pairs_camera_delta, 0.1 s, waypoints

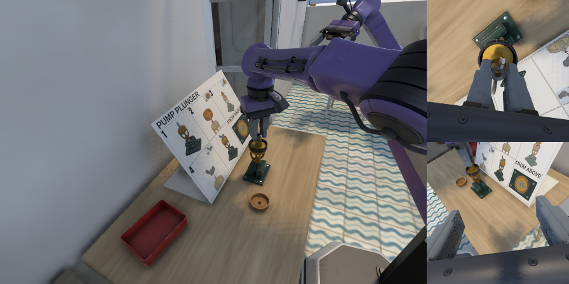R 376 -318 737, -72 69 1, -47 -49 73, 94. L 135 -25 637, 10 79 60, -96 23 -14, 20. Base. Camera 547, -10 -79 -60

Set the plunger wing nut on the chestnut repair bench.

R: position x=-21 y=+22 z=-12 grip=-36 | L: position x=-1 y=-12 z=-18 rotation rx=+0.0 ry=+0.1 rz=+0.1 grip=-20 | base forward=+0 left=+0 turn_left=+0.0
